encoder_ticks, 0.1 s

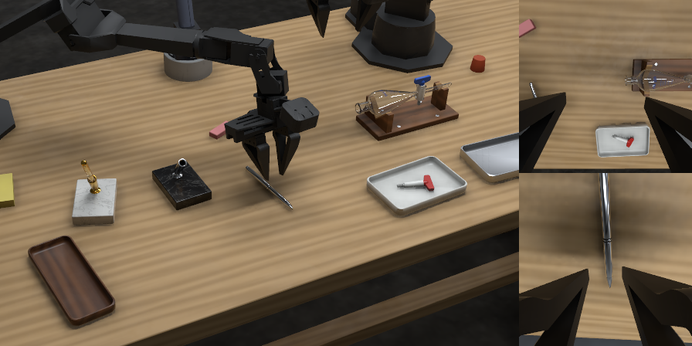R joints 54 57 33 -11 80 42, 452 12 51, 26 3 -96, -23 97 -3, 28. L joints 47 6 84 2 92 49, 318 183 221, -4 -1 -100, -3 100 -1, 66. Camera 1518 -441 905, -75 30 -60, 36 93 2
2667,2693,2418,1920,2963,2523,28,2583,2114,2998,2072,3092,2603,66

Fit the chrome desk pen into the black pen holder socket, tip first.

2668,2694,2418,1919,2959,2523,28,2583,2114,2998,2072,3092,2602,66
